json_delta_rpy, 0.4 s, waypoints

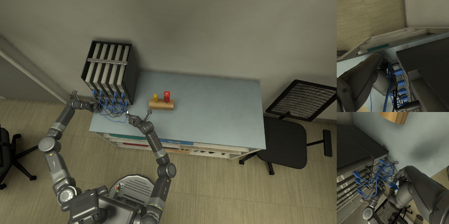R 610 174 162, 7 100 2, 34 0 -94, 3, tips 18 33 106, 18 58 108, 6 45 63, -10 43 56, -22 42 51. L 666 427 56, 63 -70 -33, 14 -32 94, 0, tips 18 -36 105, 20 -51 107, 6 -45 63, -10 -42 56, -22 -42 51. Base. Camera 295 -242 1354, 34 11 -93, 33 -95 1

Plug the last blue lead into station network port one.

{"right": {"position": {"x": 1.8, "y": 0.6, "z": -1.2}, "rotation": {"roll": 0.0, "pitch": 0.1, "yaw": 0.0}, "grip": 0.00, "thumb": {"thumb_x": -1.0, "thumb_y": 4.0, "thumb_z": -2.0}, "index": {"index_x": 1.2, "index_y": -6.1, "index_z": -3.8}, "middle": {"middle_x": 0.0, "middle_y": 0.0, "middle_z": -0.1}, "ring": {"ring_x": 0.2, "ring_y": 0.0, "ring_z": 0.4}, "little": {"little_x": 0.4, "little_y": 0.0, "little_z": 0.1}}, "left": {"position": {"x": -0.4, "y": 1.5, "z": 0.0}, "rotation": {"roll": 0.0, "pitch": -0.4, "yaw": 0.2}, "thumb": {"thumb_x": 1.2, "thumb_y": -11.6, "thumb_z": -5.5}, "index": {"index_x": 1.8, "index_y": 11.0, "index_z": -6.7}, "middle": {"middle_x": 0.0, "middle_y": 0.2, "middle_z": 0.1}, "ring": {"ring_x": -0.2, "ring_y": -0.2, "ring_z": -0.2}, "little": {"little_x": 0.4, "little_y": 0.1, "little_z": 0.1}}, "base": {"forward": 0.2, "left": 0.1, "turn_left": 0.0}}
